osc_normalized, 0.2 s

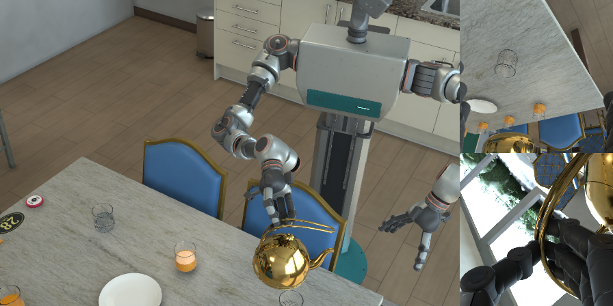R 848 -35 480, 90 36 -25, -40 48 -78, 0, tips 0 -1 142, 23 11 146, 0 7 146, -23 14 144. L 669 286 338, 27 -35 -90, 78 62 0, 126, tips 0 76 145, 23 -74 147, 0 -74 147, -23 -74 147. Base. Camera 1876 192 1490, -75 -26 -61, -34 94 2

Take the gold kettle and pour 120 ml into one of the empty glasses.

[0.000, 0.000, 0.000, 0.000, 0.000, 0.000, 1.00, 0.000, 0.000, 0.000, 0.000, 0.000, 0.000, 0.000, 0.000, 0.000, 0.000, 0.000, 0.000, 0.000, 0.000, 0.000, 0.000, 0.000, 0.000, -1.00, 0.000, 0.000, 0.000, 0.000, 0.000, 0.000, 0.000, 0.000, 0.000, 0.000, 0.000, 0.000, 0.000, -0.003, -0.001]
